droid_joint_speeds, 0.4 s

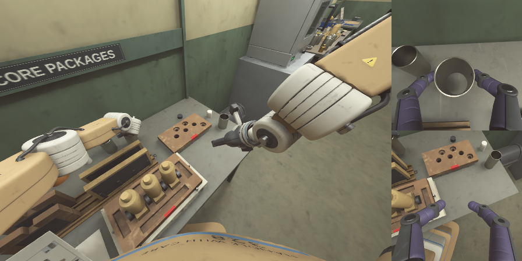R joints 124 16 -111 140 -69 -21 -73, 376 -129 328, 55 16 -82, 28 -96 0, 40, tips 0 -28 146, 0 28 147. L joints 68 10 -88 32 -38 -46 -136, 638 341 124, 55 45 -70, 64 -77 0, 58, tips 0 34 145, 0 -41 146. Torso joints 579. Base. Camera 98 -6 688, 67 -5 -74, -8 -100 0

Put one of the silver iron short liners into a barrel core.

[0.01, 0.01, -0.01, 0.00, 0.00, 0.01, 0.00, 0.68, 0.000, 0.000, 0.000, 0.000, 0.000, 0.000, 0.26, 0.20, 0.22, 0.47, -0.64, -0.23, 0.32, 0.66, 0.000, 0.000, 0.000, 0.000, 0.000, 0.000, 0.000, 0.000, 0.000, 0.000]
